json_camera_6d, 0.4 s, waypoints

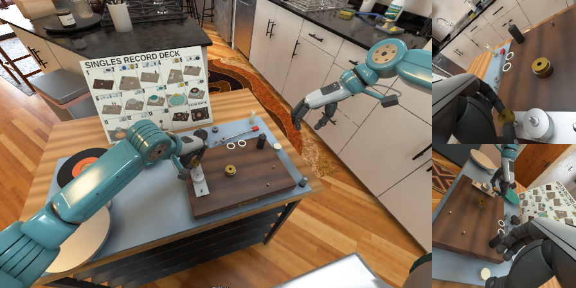R 274 -56 565, 0 67 75, -99 -10 9, 38, tips 15 21 124, 24 74 125, 6 73 126. L -67 62 584, -1 66 76, -54 63 -55, 9, tips 18 -29 107, 18 -63 108, 6 -45 63. Base. Head -18 49. Camera 560, 0 -66 -75
{"right": {"position": [0.274, -0.056, 0.565], "rotation": [-0.132, 0.739, -0.661, -0.991, -0.097, 0.090], "gripper": 0.038, "thumb": [0.015, 0.021, 0.124], "index": [0.024, 0.074, 0.125], "middle": [0.006, 0.073, 0.126]}, "left": {"position": [-0.067, 0.062, 0.584], "rotation": [0.840, 0.414, -0.351, -0.543, 0.632, -0.553], "gripper": 0.009, "thumb": [0.018, -0.029, 0.107], "index": [0.018, -0.063, 0.108], "middle": [0.006, -0.045, 0.063]}, "base": [0.000, 0.000, 0.000], "head": [-0.310, 0.848]}

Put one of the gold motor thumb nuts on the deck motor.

{"right": {"position": [0.274, -0.055, 0.566], "rotation": [-0.132, 0.739, -0.661, -0.991, -0.097, 0.090], "gripper": 0.038, "thumb": [0.015, 0.020, 0.124], "index": [0.024, 0.074, 0.125], "middle": [0.006, 0.073, 0.126]}, "left": {"position": [-0.068, 0.063, 0.585], "rotation": [0.840, 0.415, -0.349, -0.543, 0.634, -0.551], "gripper": 0.000, "thumb": [0.018, -0.036, 0.104], "index": [0.020, -0.054, 0.103], "middle": [0.006, -0.045, 0.063]}, "base": [0.000, 0.000, 0.000], "head": [-0.309, 0.848]}
